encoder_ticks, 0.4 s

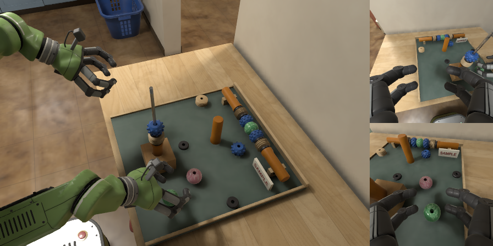R joints -7 -46 53 87 21 -51 94, 510 -123 76, 75 18 -64, 23 -97 0, 53, tips 18 -34 134, 18 35 134, -18 34 134, -18 -35 134. L joints 1 -55 45 128 32 -77 100, 432 161 220, 78 -15 -60, -19 -98 0, 53, tips 18 34 134, 18 -35 134, -18 -34 134, -18 34 134. Torso joints 787. Base. Camera 402 -460 731, 23 61 -76, 94 -35 1
1969,1529,2649,3033,2284,1466,3116,53,18,-34,134,18,35,134,-18,34,134,-18,-35,134,2058,1422,2554,3501,2414,1170,3184,53,18,34,134,18,-35,134,-18,-34,134,-18,34,134,787,0,0,2048

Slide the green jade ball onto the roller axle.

1969,1534,2643,3027,2283,1474,3112,53,18,-34,134,18,35,134,-18,34,134,-18,-35,134,2057,1424,2554,3499,2414,1170,3184,53,18,34,134,18,-35,133,-18,-35,134,-18,34,133,787,0,0,2048
